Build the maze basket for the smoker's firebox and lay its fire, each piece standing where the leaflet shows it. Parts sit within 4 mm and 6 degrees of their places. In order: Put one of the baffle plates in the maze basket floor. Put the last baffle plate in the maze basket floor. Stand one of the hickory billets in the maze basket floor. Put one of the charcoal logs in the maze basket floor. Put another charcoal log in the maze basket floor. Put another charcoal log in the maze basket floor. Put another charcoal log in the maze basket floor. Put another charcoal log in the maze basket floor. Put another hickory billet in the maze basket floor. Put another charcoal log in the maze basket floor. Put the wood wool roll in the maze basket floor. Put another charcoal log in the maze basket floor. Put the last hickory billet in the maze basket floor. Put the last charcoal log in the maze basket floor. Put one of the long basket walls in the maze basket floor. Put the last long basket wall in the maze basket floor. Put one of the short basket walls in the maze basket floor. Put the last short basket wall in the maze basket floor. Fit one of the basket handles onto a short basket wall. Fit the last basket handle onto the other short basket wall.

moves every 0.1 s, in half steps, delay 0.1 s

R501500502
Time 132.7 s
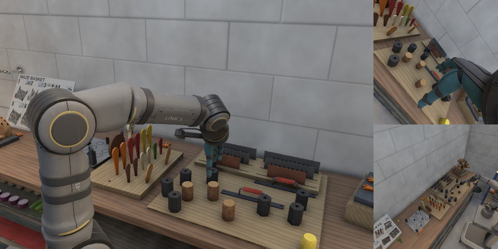C522 R518605433500600500529500596081t513490603i518589604m503590605e451545362

R501494502
R501480502e500482500
R500462500e500464500
R500442500e500448500
R502434499e500442500
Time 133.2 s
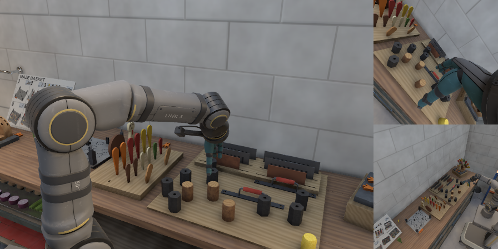C522 R518603433500600500529500596081t513490603i518589604m503590605e450543362

R503434501e500440500
R501438502e500440500
R501448502e501440502
R501464502e501452502
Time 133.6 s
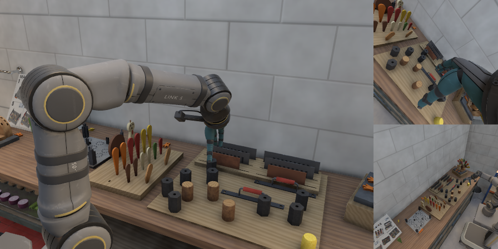C522 R518592433500600500529500596081t513490603i518589604m503590605e450532362

hold
hold
hold
hold
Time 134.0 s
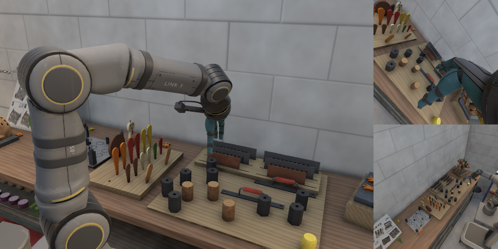C522 R518589433500600500529500596081t513490603i518589604m503590605e451529362

hold
B506497497
B517492491
B531485484
B543479478
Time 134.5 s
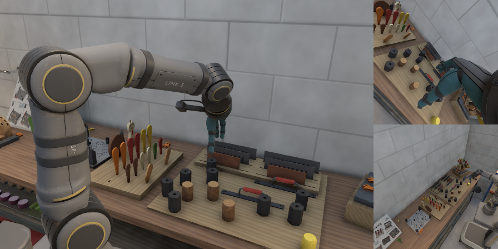C522 R521588435500600500530500595081t513490603i518589604m503590605e455529367

R505502504 B551474473
B555472471
B554472472
B549475475
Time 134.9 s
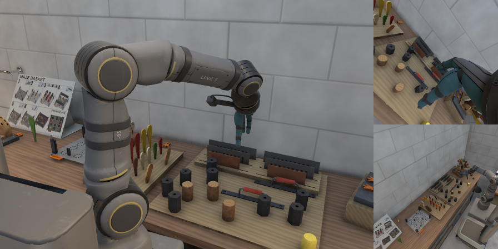C522 R544589446500600500537500593081t513490603i518589604m503590605e473529383

B540480479
B527487485
B513494493
hold
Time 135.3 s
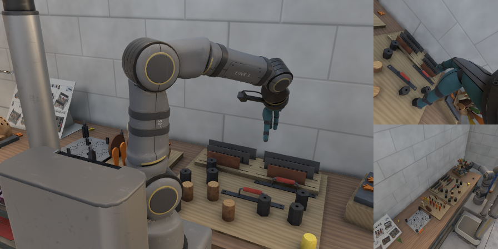C522 R561589453500600500542501591081t513490603i518589604m503590605e484529392

hold
hold
hold
R515516519499500498500t500502501i500498501m500497500
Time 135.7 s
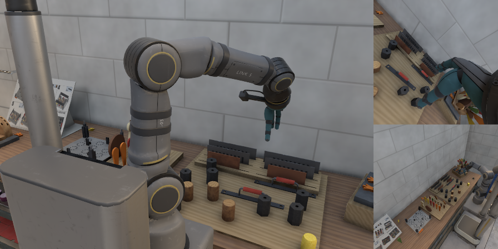C522 R560588452500600500542500591081t513490603i518589604m503590605e484529391

R526530538500500496500t500508501i500492501m500492500
R544552562499498491500t500511501i500489501m500488500
R555568579500498488500t500512500i500488500m500488500
R563578588500498488500t500512500i500489500m500488500
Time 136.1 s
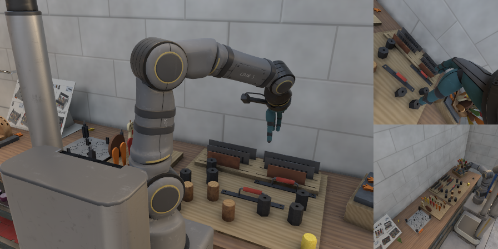C522 R564593458502600499541500591069t513499605i518579606m503580605e491529395

R566586593500498488500t500512500i500489500m500488500
R567590597501498487500t500514500i500488500m500488500
R568594599500498486500t500513500i500489500m500488500
R567596597500498486500t500511500i500488500m500488500
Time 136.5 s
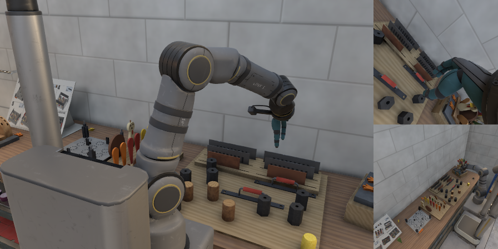C522 R574606471508600499540498592040t513513605i518565606m503566605e504534405

R567596597500498486500t500509500i500494500m500495500
R566598596500498486500t500503500i500494500m500495500
R564598592500498486500t500504500m500496500
R559598586500498486500t500505498i500494498m500497499
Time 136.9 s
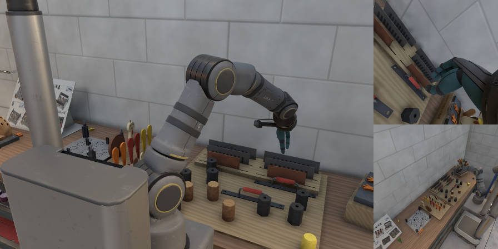C522 R584620486515599498539496592022t513522605i518556606m503557605e517544417

R553594575500498486500t500501500i500499500m500498500
R540586560501498487500t500505499i500496499m500498499
R530572543502500489500t501511497i500492498m500495499
R516550525502500492500t500499500i500501500m500500501
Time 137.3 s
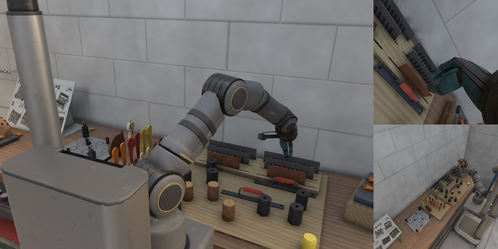C522 R592634497521598498538494592014t513527604i518552605m503553605e524556426

Rt500496501m500502501
R503510505
Rm500501500
hold
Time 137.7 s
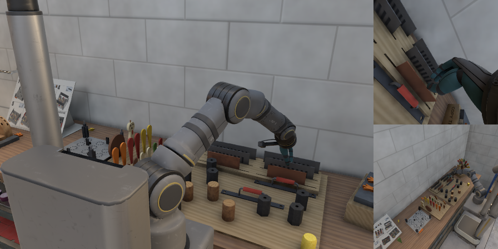C522 R594639499524597499537492592015t513526604i518553605m503554606e525559427

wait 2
R500514500497500502500
R498526501492500503500t500503500i500498500m500497500
R499540503t500505500i500496500m500494500
R499544503
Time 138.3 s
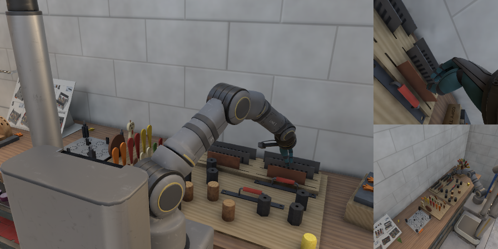C522 R594641499523597497537494593015t513526604i518553605m503553606e525561429

R498542501t500504500i500496500m500494499
R500532500t500504500i500496500m500494499
R500522500t500504500i500496500m500495500
Rt500504500i500495500m500496500
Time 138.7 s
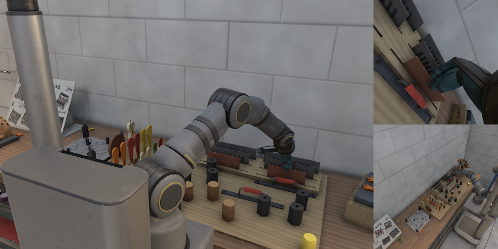C522 R594647499523597495538496593005t513530604i518549605m503546605e526563430

Rt500499500i500495500m500501500
Rt500501500m500499500
Rt500506498i500498499m500498499
Rt501511496i499497497m500496498
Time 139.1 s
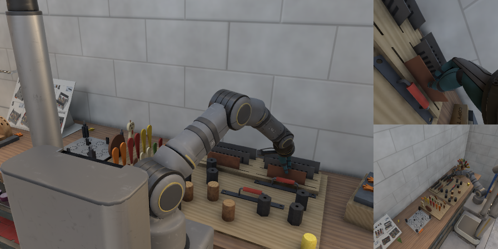C522 R594648500523597496538495593001t513531605i518544606m503545606e526564430

Rt501514495i499495497m500496498
Rt501512496
R500496500i500494498m501495498
R500488500
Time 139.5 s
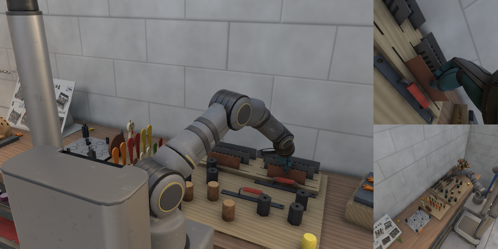C522 R594648499523597496538496593000t513534604i517545605m503544605e526564430

R500476500t501510496
R500460500
R500444500
R500418500
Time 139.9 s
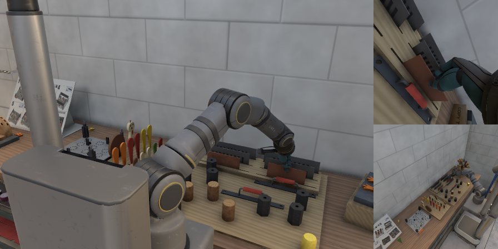C522 R594645499523597495538496593000t513533604i518545605m504544606e525562429

R500396500
R502370499500494500500
R500352500500488500500
R501342497500476500500
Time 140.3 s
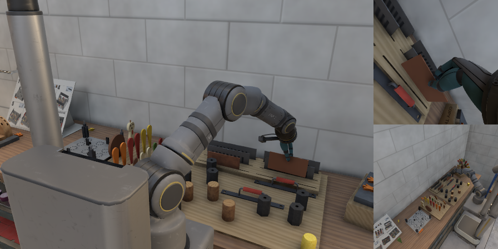C522 R594633500523597496537495593000t513533604i518545605m504544605e522557428

R496338498500466500500
R478346502503460501500
R451358512503456501500
R414394524503456501500
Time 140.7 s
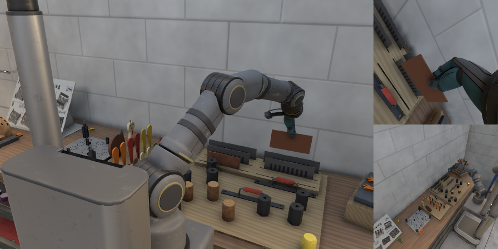C522 R593607500523597500521495598000t513533604i518545605m504544605e520550422

R382430535502454499500
R360466542502454499500
R350486544502454499500
R347494546500454500500
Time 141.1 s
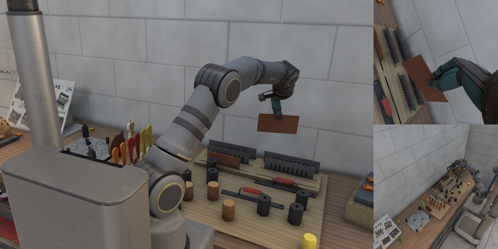C522 R576596505523597507497494600000t513533604i518545605m504544605e514544419

R344498545500454500500
R345498547500454500500
R345500544501456502500
R347498546501456502500
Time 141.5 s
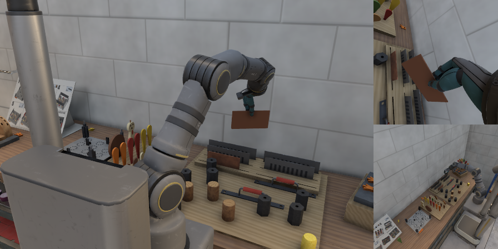C522 R552595512521597512474494596000t513533604i518545605m504544605e509540418

R345498544501456502500
R345498547503454501500
R347498546503454501500
R347498546502454499500
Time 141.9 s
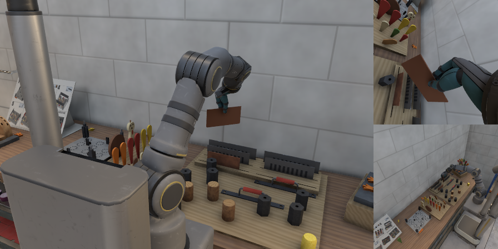C522 R529595520518597518452493587000t513533604i518545605m504544605e505539419

R347498546502454499500
R347498546502454499500
R347498546503456501500
R348498545503456501500
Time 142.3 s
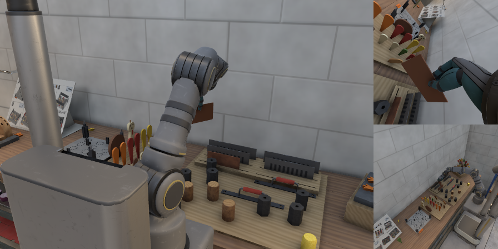C522 R505595527513597522432493573000t513533604i518545605m504544605e502541425

R348498545503456501500
R354498543502454499500
R364498539502456499500
R384498534503458501500
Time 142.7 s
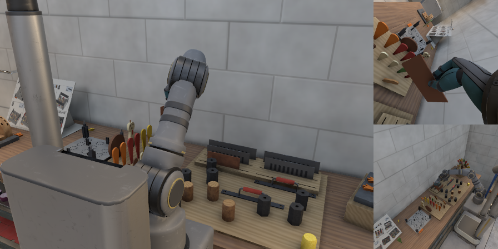C522 R485595533509596525419492558000t513533604i518545605m504544605e500545431

R407498526501464502500
R440498517501474502500
hold
hold
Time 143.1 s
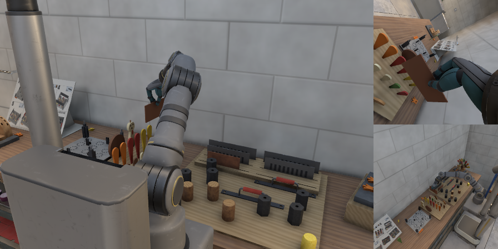C522 R468595539503596527409492540000t513533604i518545605m504544605e496553440

hold
hold
hold
R502498499
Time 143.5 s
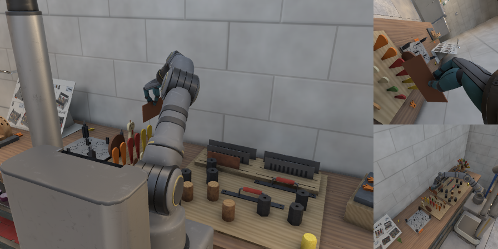C522 R467595539502596527408492538000t513533604i518545605m504544605e495553441

hold
R504496500
hold
hold
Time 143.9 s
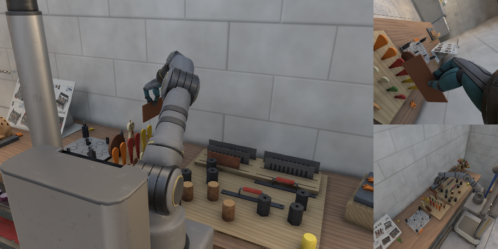C522 R467595539502596527408492538000t513533604i518545605m504544605e496553441

hold
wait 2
Rt501510497m500495497 B500506500
B500517500
B499530500
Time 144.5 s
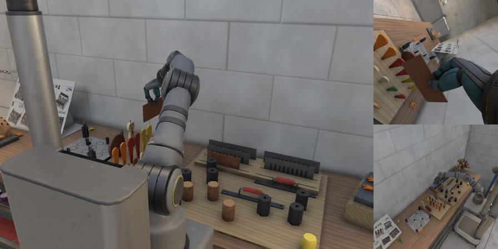C522 R467595539502596527408491538000t513533604i518545605m504544605e493553442

B499542500
R496498500 B498552501
B498560501
B498566501
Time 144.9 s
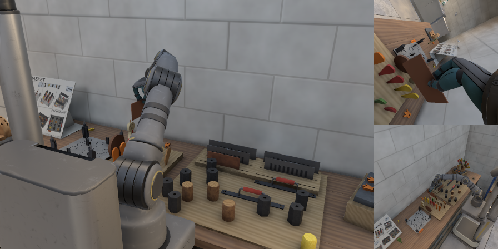C522 R450595546502596527408491538000t513533604i518545605m504543605e475553449

B498570501
B498571501
B498570500
B498566500
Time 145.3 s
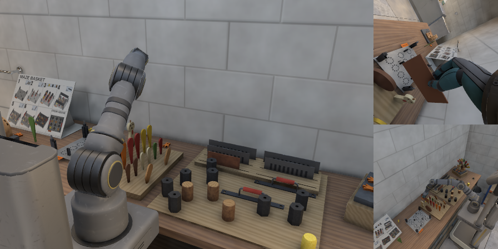C522 R424595557502596527408492538000t514533604i518545605m504543605e449553461

B498559501
B498550501
B499540500
B499528500
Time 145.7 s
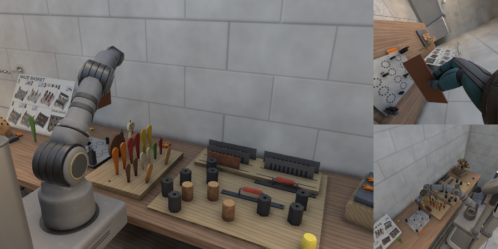C522 R402595566502596527408492538000t514533604i518545605m504543605e430553468

B500515500
hold
hold
hold
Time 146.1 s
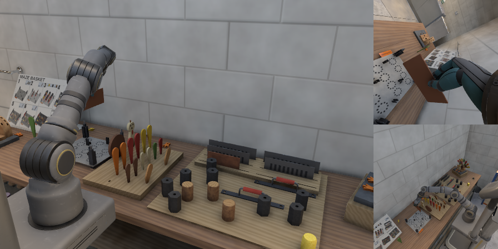C522 R398595568502596527408492538000t514533604i518545605m504543605e427553470

hold
hold
hold
R502502499
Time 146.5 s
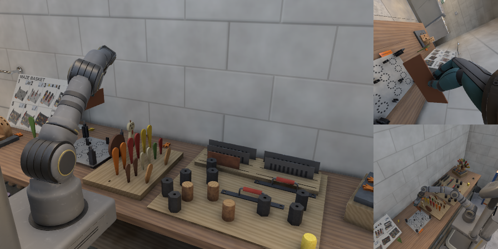C522 R398595568502596527408492538000t514533604i518545605m504543605e426553470

R504520502
R508546505500498500500
R509580506498496501500
R508608505
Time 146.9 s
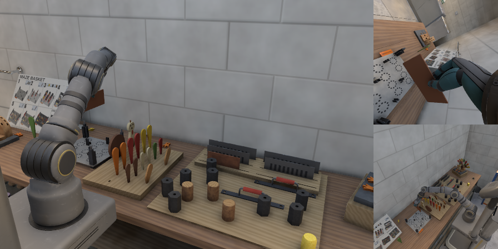C522 R398598569502596527408492538000t514533604i518545605m504543605e427554471

R504628502498496501500
R502636499498496501500
R501632497498496501500
R501624497498496501500
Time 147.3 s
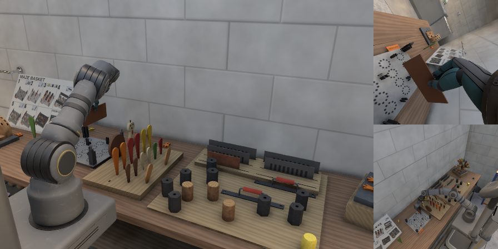C522 R399618569501597526407492535000t514533604i518545605m504543605e430561474

R501606497500496500500
R502586499500496500500
R503556498
hold
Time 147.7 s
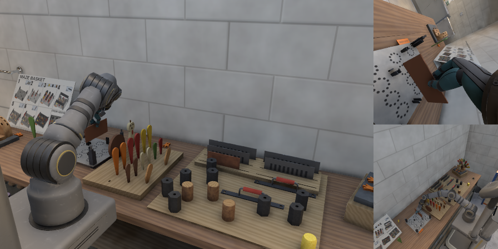C522 R398635569500597525406492533000t514533605i518545605m504543605e432567477

hold
R501500497
hold
hold
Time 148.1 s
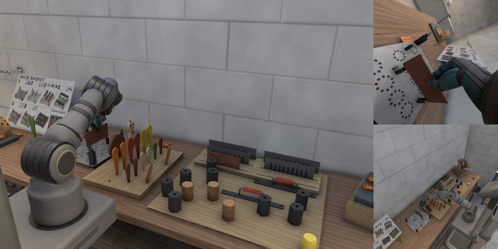C522 R399637569500597525406492533000t514533605i518545605m504543605e432568478

Rt500511496m500496498
hold
R502500503496498498500
R504504510493494493500
R505512511492494491500
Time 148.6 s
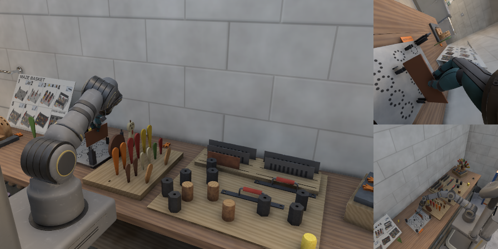C522 R399637569501597524406493532000t513533604i518545605m504543605e432569478

R503520508
R502518503
R503512501
hold
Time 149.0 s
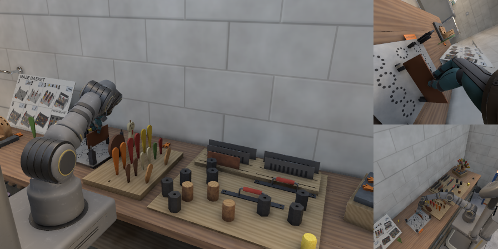C522 R399640571504598522405497531000t513533604i518545605m504543605e429572480

hold
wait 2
R501508497498500501500
R501520497
R501530497
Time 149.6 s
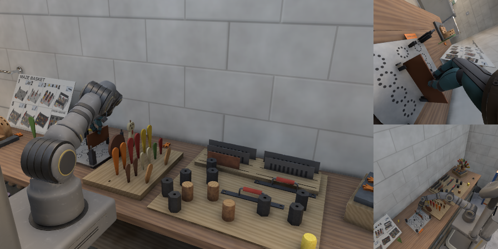C522 R399641570503598521405497531000t513533604i518545605m504543605e429573481

R502530499
R502526499
R502520499t499508497i500496498m500497499
Rt500503499i500499499m500499499
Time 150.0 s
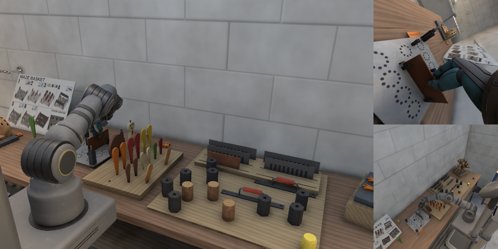C522 R399646570503598521405497531000t513533604i518545605m504543605e430576481

Rt500499500i500501500m500501500
Rt500499500i500501500m500501500
Rt500498500i500502500m500502500
Rt500498500i500502500m500503500
Rt500494500i500506500m500507500
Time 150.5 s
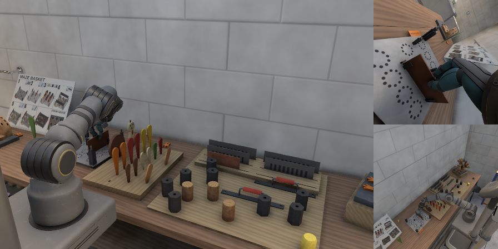C522 R399647570503598521405497531003t513531605i518547605m504545605e430576481

R502498499t500495500i500505500
Rm500505500
hold
hold
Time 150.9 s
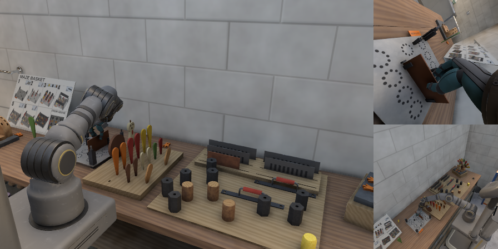C522 R399647570503598521405497531014t513526605i518552605m504552605e430576481

hold
R502476499
R503450498500502500500t500498500i500502500m500502500
R519420493501510502500
R541402486499520503500m500501500
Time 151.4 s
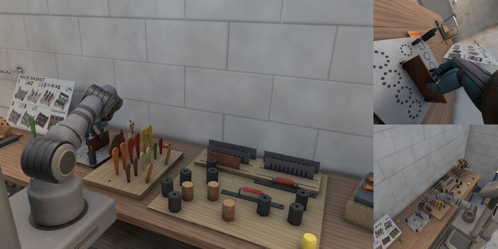C522 R399645570503598521405497531015t513526605i518553605m504553605e430575481

R575402476500530504500
R604410467500538507500
R627424461500544507500
R638434457500546507500
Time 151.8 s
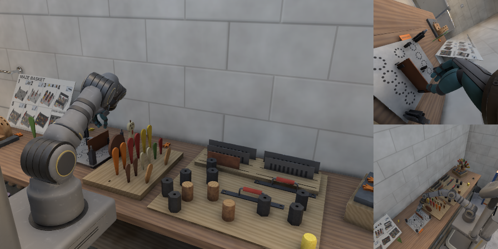C522 R410629567504598521411494545018t513524605i518554605m504554605e436560472

R644440453500546507500
R644442453500546507500
R646446454500546507500
R646448454500546507500
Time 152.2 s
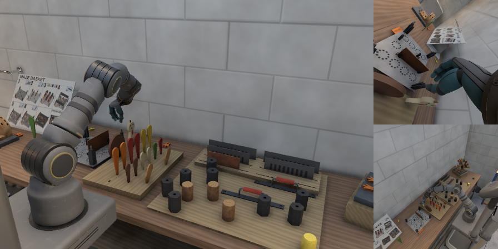C522 R429621561505598520423491563018t513524605i518554605m504554605e441553464

R649456455498546508500
R651462454500546507500
R652474453500546507500
R654484451500546507500
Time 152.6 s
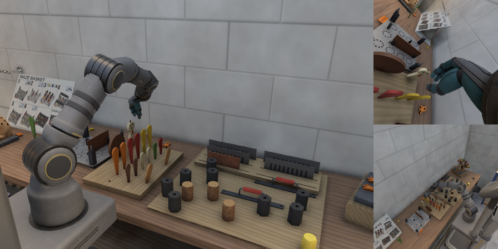C522 R454614553506598518443488581018t513524605i518554605m504554605e446547453

R654494451500546507500
R654504451500548507500
R652516453500548507500
R652524453500548507500
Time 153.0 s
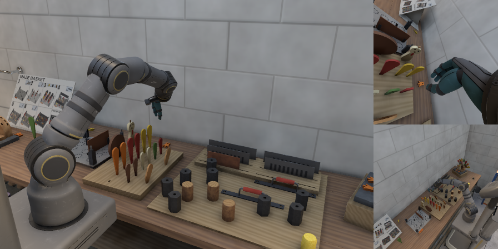C522 R474612547506598517462487591018t513524605i518554605m504554605e449547450

R651534454500546507500
R648542453500546507500e538534500
R646548454502546506500e538540504
R645552455502546506500
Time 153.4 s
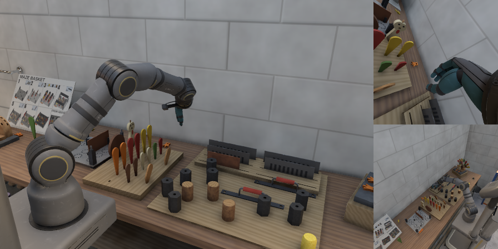C522 R499618539506599515489485598018t513524605i518554605m504554605e456552448

R645556455502546506500
R642560455500548507500
R634562457500548507500
R621562463500546507500
